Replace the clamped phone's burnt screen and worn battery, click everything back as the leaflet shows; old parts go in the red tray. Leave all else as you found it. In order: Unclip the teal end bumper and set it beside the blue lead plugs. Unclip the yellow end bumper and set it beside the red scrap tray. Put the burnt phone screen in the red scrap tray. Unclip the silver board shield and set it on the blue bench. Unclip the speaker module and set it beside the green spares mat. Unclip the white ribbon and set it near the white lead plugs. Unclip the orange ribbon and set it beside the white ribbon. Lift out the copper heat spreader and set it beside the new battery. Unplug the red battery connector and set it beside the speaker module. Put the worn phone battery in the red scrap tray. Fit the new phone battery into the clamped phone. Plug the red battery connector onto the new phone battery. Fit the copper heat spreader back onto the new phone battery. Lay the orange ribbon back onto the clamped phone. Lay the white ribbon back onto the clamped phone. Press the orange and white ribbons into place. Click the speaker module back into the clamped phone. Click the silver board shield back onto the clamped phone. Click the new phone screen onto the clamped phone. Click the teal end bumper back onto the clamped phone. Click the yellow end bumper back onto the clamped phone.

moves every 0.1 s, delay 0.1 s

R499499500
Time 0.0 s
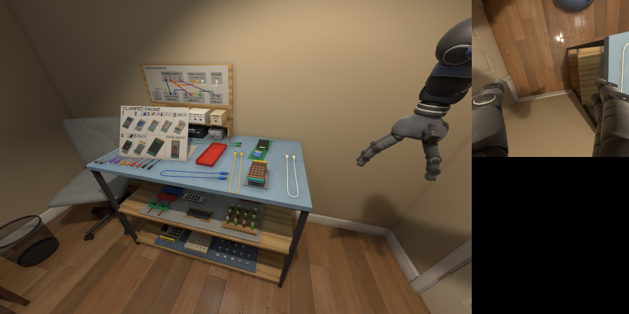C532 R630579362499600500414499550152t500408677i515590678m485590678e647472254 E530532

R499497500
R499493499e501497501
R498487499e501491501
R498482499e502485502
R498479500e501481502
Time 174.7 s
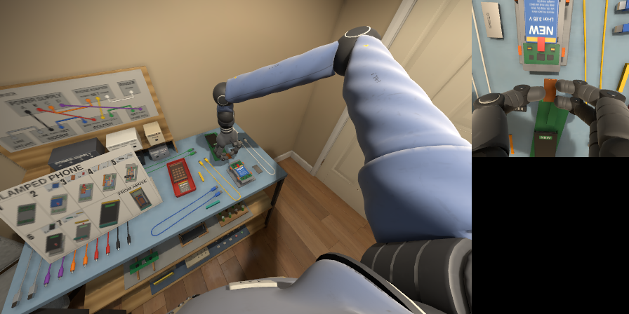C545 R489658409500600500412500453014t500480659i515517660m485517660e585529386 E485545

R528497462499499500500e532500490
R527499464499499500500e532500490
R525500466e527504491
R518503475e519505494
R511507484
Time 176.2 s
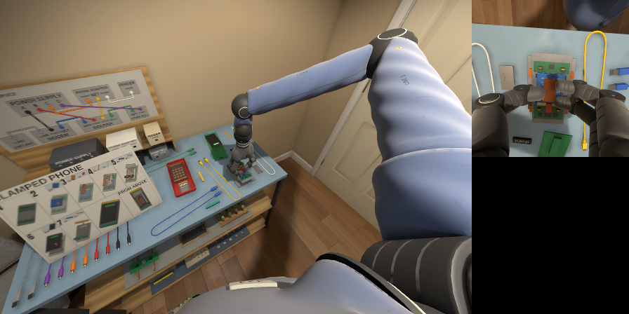C545 R506661386501600500413500451014t500480659i515517660m485517660e602530380 E485545

R500504498t500504498m500497499
R500502499t500503498i500498499m500498499
hold
hold
Rt500502499i500498499m500498499
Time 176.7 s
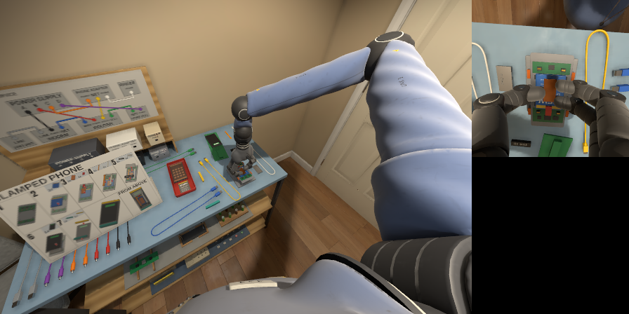C545 R506663386501600500413500451014t500480659i515517660m485517660e602532381 E485545

Rt500501500i500499500m500499500
Rt500499500i500501500m500501500
Rt500498500i500502500m500502500
Rt500496500i500504500m500504500
Rt500495500i500505500m500505500
Rt500494500i500507500m500507500
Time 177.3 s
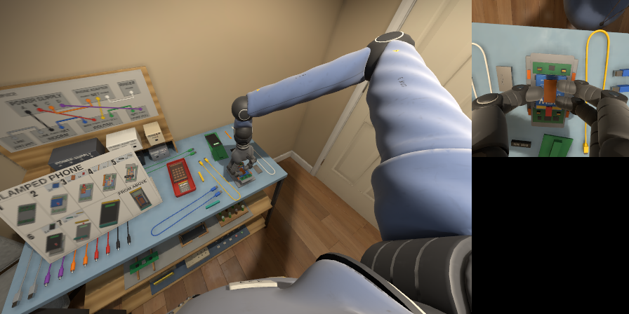C545 R506663386501600500413500451020t500477659i515520660m485520660e602532381 E485545

Rt500496500i500505500m500505500
hold
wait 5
R499498499
R499492499
R499487500
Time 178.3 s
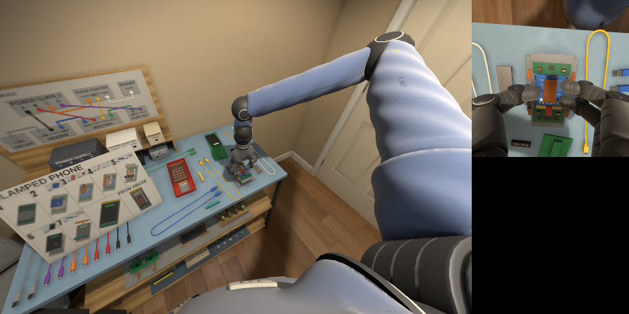C545 R506663386501600500413500451031t500472659i515525660m485525660e602532381 E485545

R498487506
R497492510
R498496508
R499498503
R500498499501500500500
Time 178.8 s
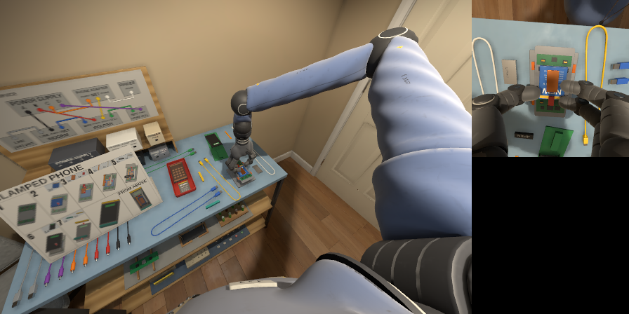C545 R505659390501600500413500451031t500472659i515525660m485526660e602530380 E485545

hold
hold
R508500499
R515502499e516502494
R515506499e517503494
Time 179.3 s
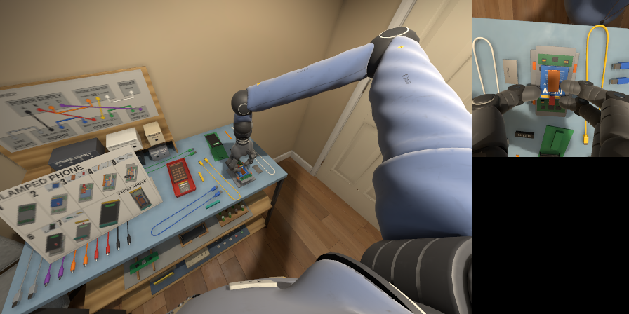C545 R507659390501600500413501451031t500472659i515526660m485526660e604530380 E485545

R509508499
R503510499500500500500
R500508499
R499508499
R500511499
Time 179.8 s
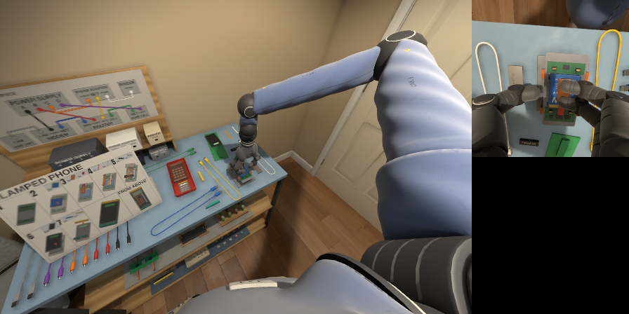C545 R511662390500600500413500451030t500472659i515525659m485525659e607531378 E485545

Ri500502502
Rm500503503
R502501500i500503505m500503504
R501495499i500503505
R496490499m500503504
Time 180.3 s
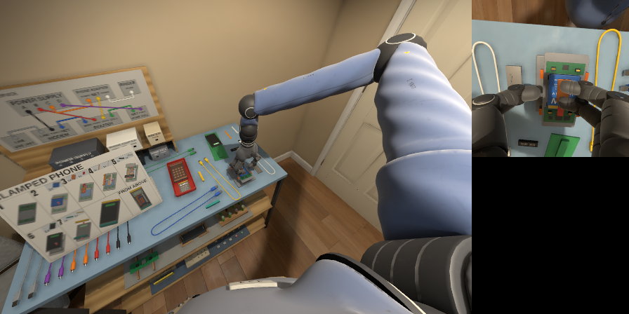C545 R511663390499600500413499451030t500472659i515525658m485525658e608532379 E485545

R490487498i500502502
R485488498i500500499m500499500e488491504
R484492498i500499498m500498498
R489496499
hold
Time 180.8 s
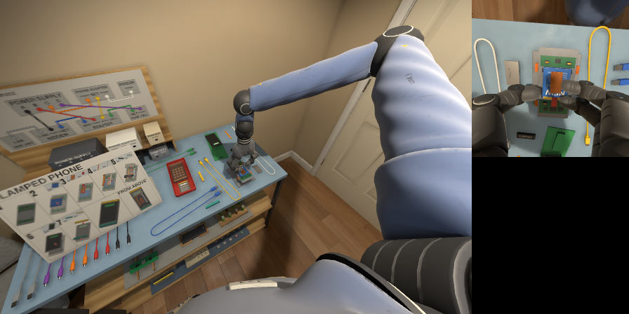C545 R506658390500600500413500451032t500472659i515526661m485527661e603529380 E485545

hold
hold
R498494505t500504500i500496500m500496500
R495489514500499500500t500505500i500495500m500495500
R493491530500497500500i500495500m500495500
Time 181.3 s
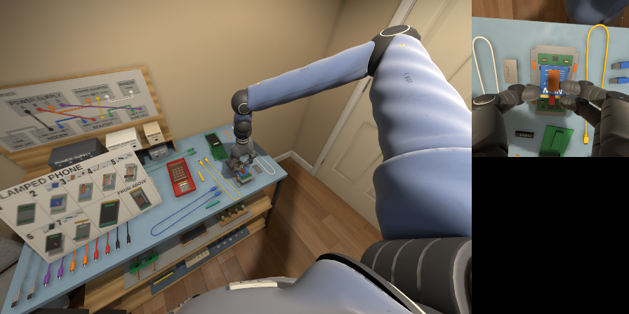C545 R505658391500600500413500451029t500473659i515525660m485525660e602528380 E485545

R491496543500496500500t500503499i500496500m500496500e487499505
R490499551500496500500t500499499i500499500m500499500e481501507
R489498554500495500500t500503498i500497499m500497499e478502508
R489499553500495500500t500502500i500499500m500499500e477503508
R489498553501495500500t500502499i500498499m500497499e475502508
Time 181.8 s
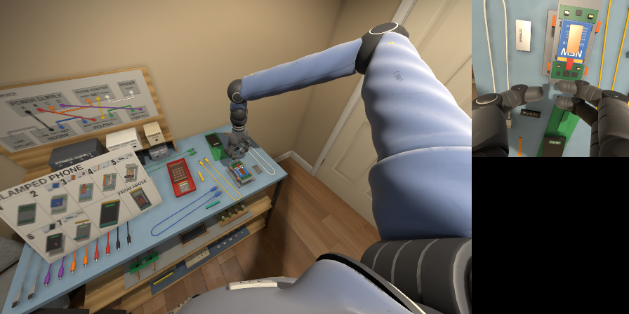C545 R501656413500600499416499445020t500477658i515520660m485519660e595528383 E485545

R489498553502496500500t500506498i500495498m500495498e472503508
R489498554502496500500t500500501i500500501m500501501e471505508
R489498553501495500500m500502501e466507509
R489499553501495500500m500503501e463507509
R489499553501495500500e460508508
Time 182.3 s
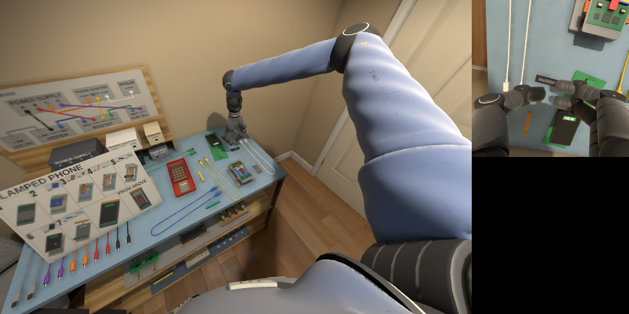C545 R496656442500600499421499438015t500480658i515518660m485518660e580528387 E485545

R489501552502495500500i500501500e457511508
R490511547502496500500e458518507
R492522538502497500500
R495528522
R498523509
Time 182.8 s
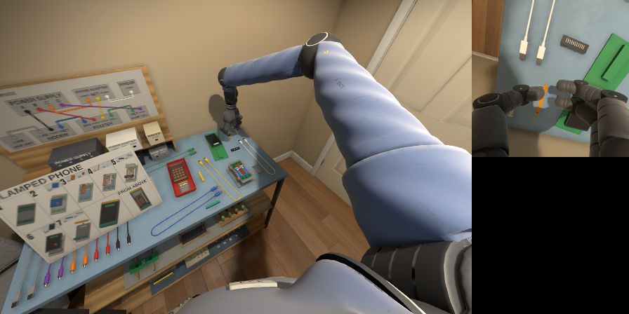C545 R492661468499600498427499432017t500479659i515519660m485519660e559535391 E485545

R500513501
hold
R499499498
hold
hold
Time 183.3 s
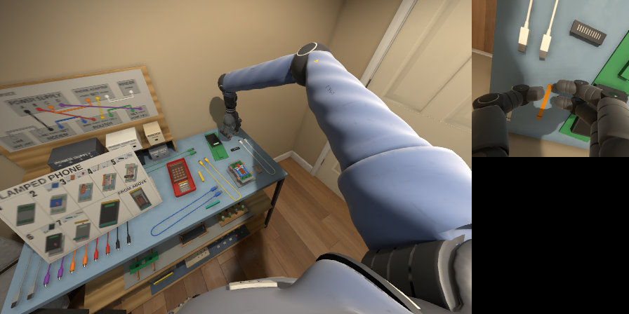C546 R491667470499600500427499432017t500479659i515519660m485519660e557539391 E485545

hold
R501506498
R502512498500501499500
R501514498
R500509499
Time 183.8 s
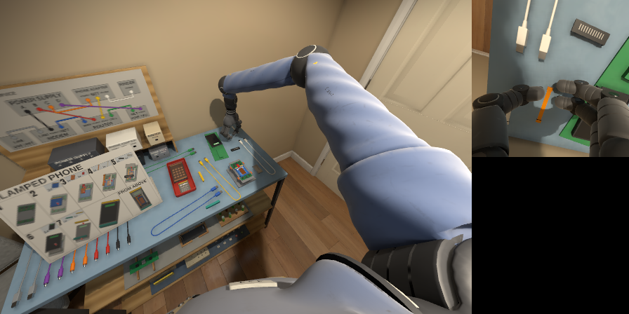C545 R492670470500600500426500432017t500479659i515519660m485519660e556541392 E485545

R500507499
R500506499
R500504498
hold
hold
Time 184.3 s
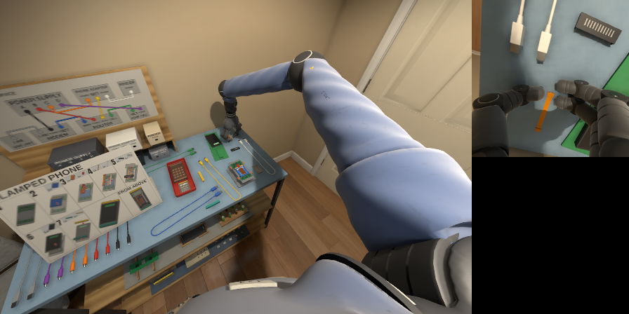C546 R492675470500600500426500432017t500479659i515519660m485519660e555544392 E485545

hold
R499500499t500506500i500495500m500495500
R499501499
Ri500495500
R500501499t500503500i500495500m500496500
Rt500503500i500496500m500496500
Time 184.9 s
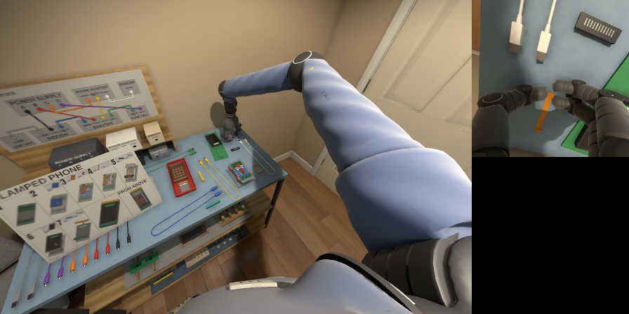C545 R492675470500600500426500433007t500485658i515514660m485514660e555545392 E485545

Rt500503500i500496500m500496500
Rt500498500i500496500m500501500
Rt500500499i500501500m500499500
Rt500502498i500500499m500498499
Rt500504498i500499499m500497499
R500497498
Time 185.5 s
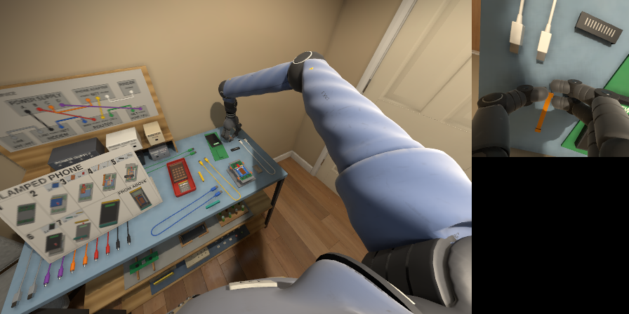C545 R492675470500600500426500433003t500485658i515510659m485513659e555545392 E485545

R500494498
R500492499m500496499
R499489499t500503499
R499487498
R499486498
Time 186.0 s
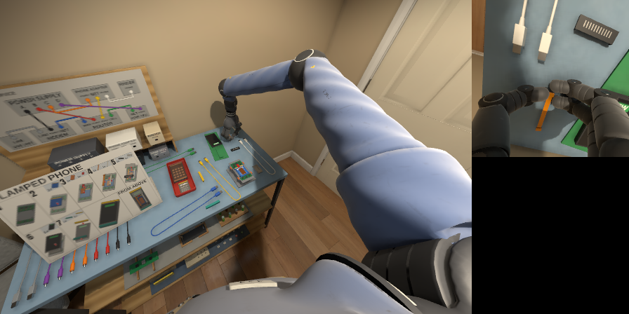C546 R492673470500600500426500432002t500487658i515508658m485514661e556543392 E485545

R500491499t500503499i500499500m500494497
hold
R499498499
hold
hold
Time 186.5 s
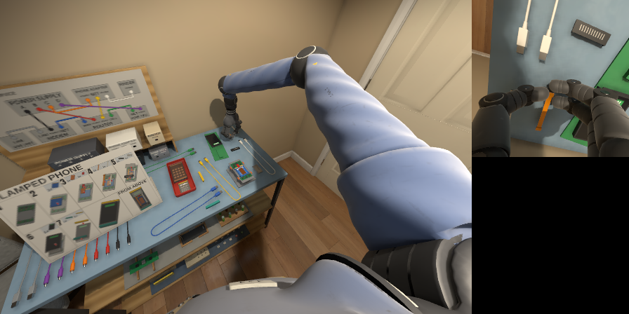C546 R492670470500600500426500433001t500486659i515507658m485513661e557541391 E485545

hold
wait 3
R499489498
R500479495
R502469486e511480497
R504467474e522476495
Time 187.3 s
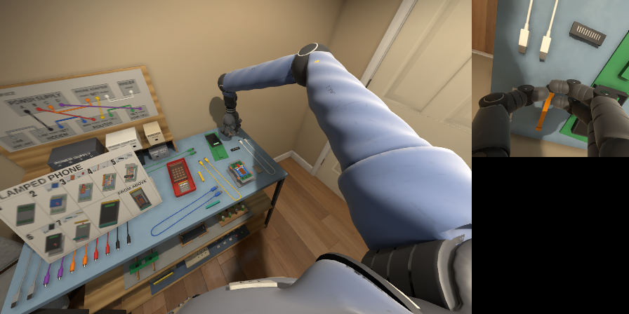C546 R492666469500600500426500432001t500486659i515507658m485513661e558539391 E485545

R506473462e531480494
R508486453500500500500e536488494
R509496448e536495494
R509498447e535496493
R509499447499500500500e532498493
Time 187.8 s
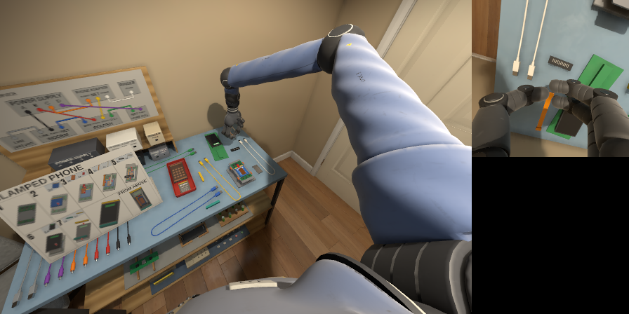C545 R495656450500600502426501433001t500486659i515507658m485513661e575528388 E485545

R509499447e530499493
R509500447499500500500e528500493
R509500446e526500493
R509499447499500501500e524501493
R508499447e523501493
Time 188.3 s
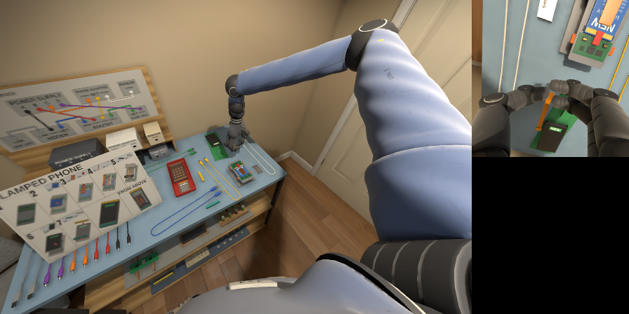C545 R500656423500600502426501433001t500486659i515507658m485513661e591526383 E485545

R508500447500500500500e519503494
R508500446e519502494
R509499447e517502494
R509499447e515502495
R508499449499499500500e515501495
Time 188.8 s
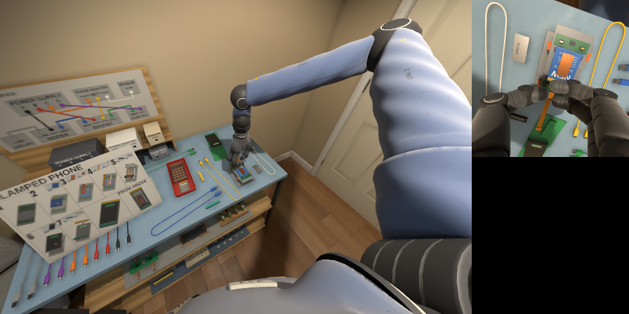C545 R504656396499600503426501433001t500486659i515507658m485513661e601525380 E485545

R508500453e512503496
R506504464500500500500e508506498
R503507477e505506500
R501505489e504505500
hold
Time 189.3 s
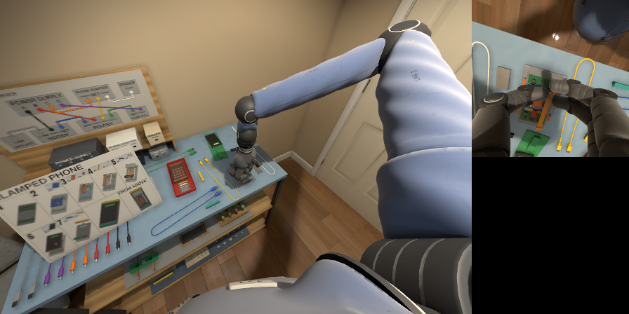C545 R508658375498600504426501433001t500486659i515507658m485513661e605526379 E485545

R499499499499500500500
hold
hold
R499503499t500503499
R499508499
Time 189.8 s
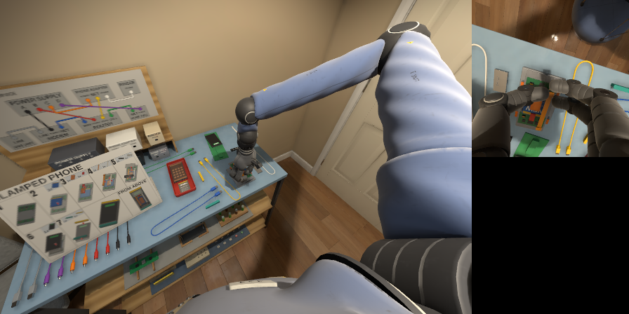C545 R508658374498600503426501433001t500486659i515507658m485513661e605527378 E485545

R499508499t500502499
R499506499t500502499i500501501m500495497
R499504499
R499503499501500500500
R499501499m500496498
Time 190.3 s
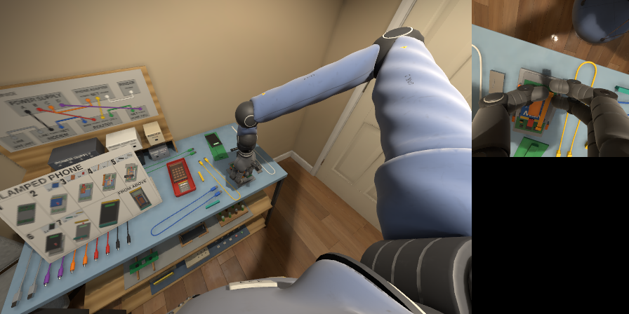C545 R508662374499600502426500432002t500486659i515508659m485513660e605530379 E485545

hold
hold
Rt500502499m500497499
Rt500501500m500499500
Rt500499500i500501500m500501500
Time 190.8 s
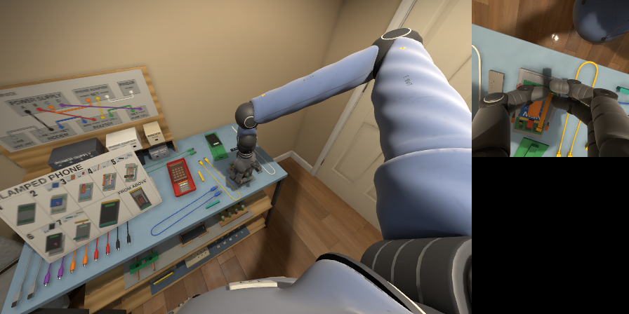C545 R508663375498600503426501432002t500486660i515508659m485513660e604530379 E485545

Rt500497500i500503500m500502500
Rt500496500i500504500m500504500
Rt500494499i500509500m500506500
Ri500508501
Ri500506501
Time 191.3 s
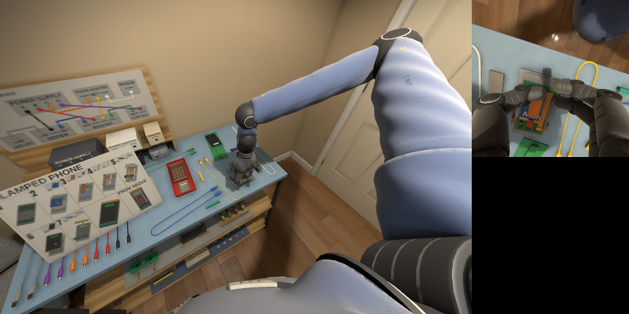C545 R508663375498600503426501432013t500481659i515514659m485517660e605530379 E485545

Rm500501500
hold
Ri500501500
Rt500501500
R499498499
R499492499
R499485501
R499482514
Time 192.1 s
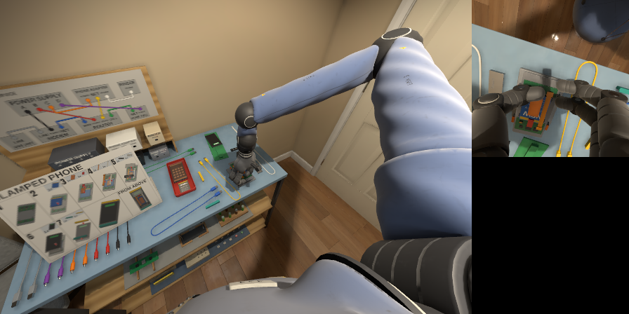C545 R508662375498600503426501432017t500480659i515519660m485519660e605529379 E485545

R498484529e503491497
R498490543e500495499
R497496551499500500500e497499501
R497499555e495502502
R497498555500500499500e491501504
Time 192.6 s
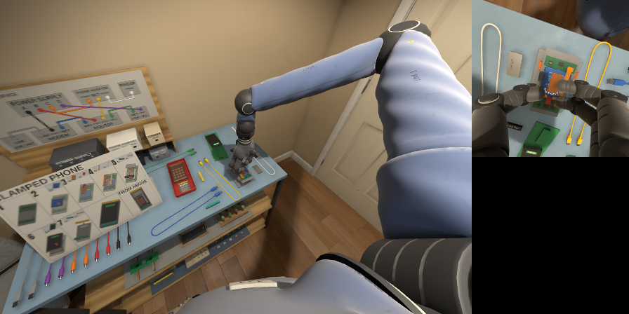C545 R507657392498600502426500432017t500480659i515519660m485519660e605526379 E485545

R497497554e487503506
R496498554e484503507
R496499555501500500500e483504507
R496499555e479505508
R497498555e476506509
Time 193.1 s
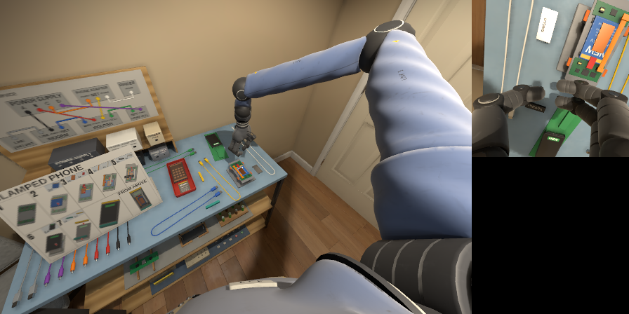C545 R506656421499600501426500432017t500480659i515519660m485519660e597526381 E485545

R497498554501500499500e474505509
R497499554e469507510
R496499554501499500500e467508510
R496498554e464509510
R496498554501500500500e459511510
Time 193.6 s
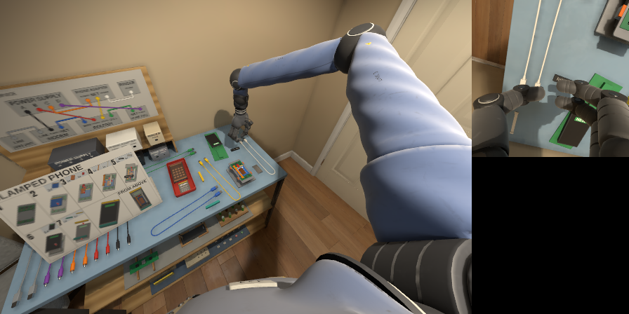C545 R505656450499600500427499432017t500480659i515519660m485519660e583528386 E485545

R496499554501500499500
R496501553501500499500
R497511548
R498523539
R498527523
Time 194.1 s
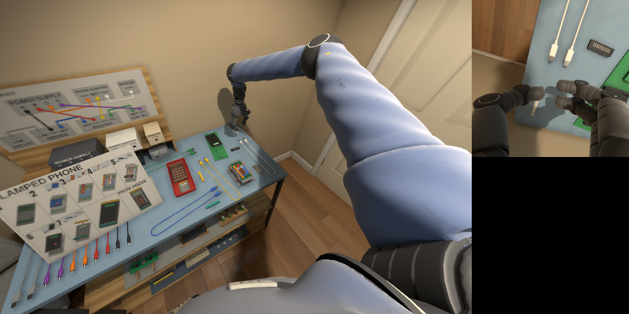C546 R504658478499600499427499432017t500480659i515519660m485519660e560536391 E485545

R499524509
R499513501
R499504498501500500500
hold
hold
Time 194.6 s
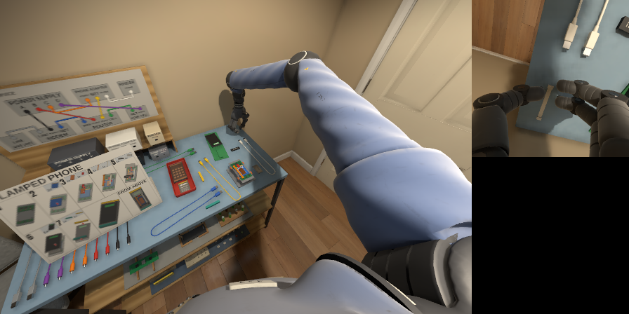C546 R504668485500600500427500431017t500480659i515519660m485519660e552545392 E485545

hold
hold
R501505498500501500500
R502511498
R501513498500501499500
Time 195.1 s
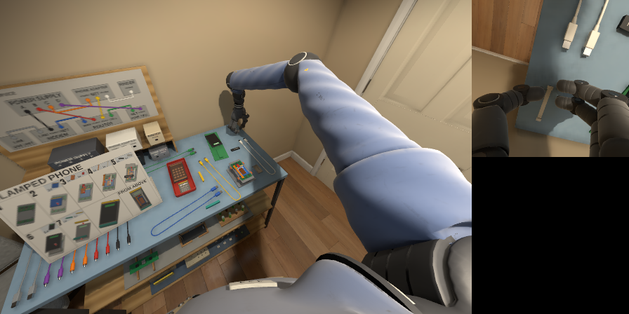C546 R504670485500600500427499432017t500480659i515519660m485519660e552545392 E485545

R500509498e492520501
R500508498e494518502
R501507498
R500503498
hold
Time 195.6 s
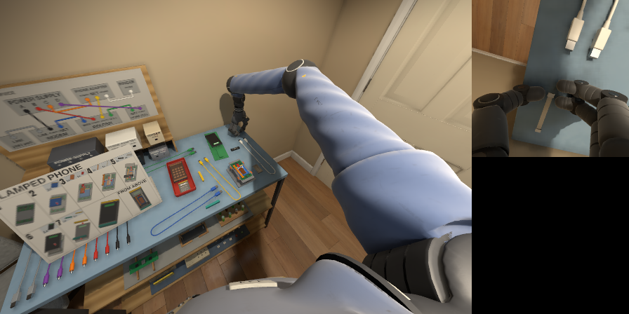C546 R504674485500600500426500432016t500480659i515519660m485519660e552550392 E485545

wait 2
R499500499t500505500i500495500m500495500
R499501499
Ri500495500m500495500
Rt500503500i500495500m500496500
Rt500503500i500495500m500496500
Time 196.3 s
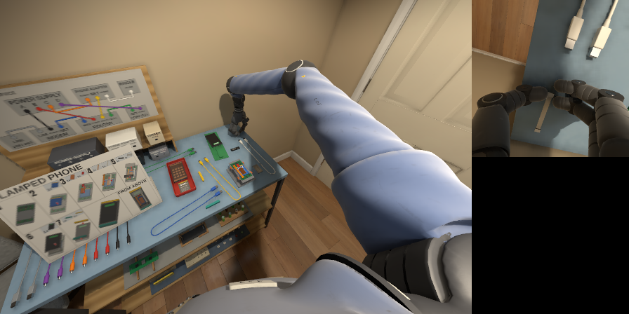C545 R504675485500600500426500432007t500484658i515514660m485514660e551551392 E485545

Rt500503500i500496500m500496500
Rt500498500i500495500m500501500
Rt500500499i500500499m500499500
R500501498500501500500t500502498i500500499m500498499
Rt500504498i500500499m500497499
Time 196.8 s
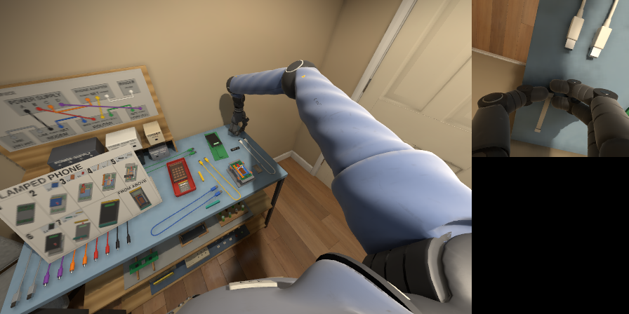C545 R504675485500600500426500432003t500485658i515508659m485513659e551551392 E485545

R501497498
R500494498
R500492498i500499500m500496499
R499490498m500495498
R500487499i500499500
